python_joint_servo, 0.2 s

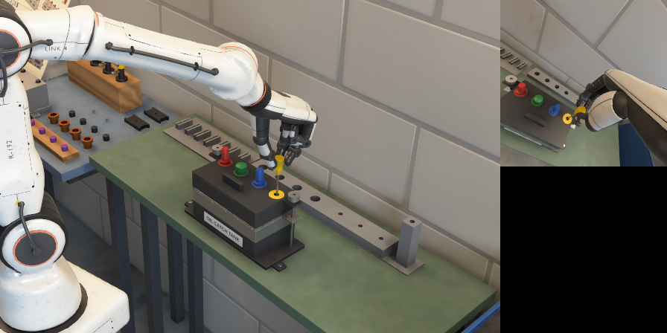R joints 29 -7 121 13 33 -40, 548 -199 228, 5 -2 -100, 98 -21 5, 12, tips 21 50 177, 34 84 178, 9 83 178, -14 61 79, -31 60 72. Torso joints 505. Base. Camera -578 -896 1059, 69 47 -54, 57 -82 2
arm.servo_j([0.502, -0.121, 2.107, 0.220, 0.584, -0.702])
arm.gripper.move(0.012)
arm.move_thumb(0.021, 0.050, 0.177)
arm.move_index(0.034, 0.084, 0.178)
arm.move_middle(0.009, 0.083, 0.178)
arm.move_ring(-0.014, 0.061, 0.079)
arm.move_little(-0.031, 0.060, 0.072)
torso.move(0.505)
base.move(0.000, 0.000, 0.000)

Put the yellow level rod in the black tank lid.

arm.servo_j([0.504, -0.098, 2.151, 0.296, 0.509, -0.744])
arm.gripper.move(0.000)
arm.move_thumb(0.022, 0.079, 0.166)
arm.move_index(0.031, 0.069, 0.172)
arm.move_middle(0.008, 0.069, 0.172)
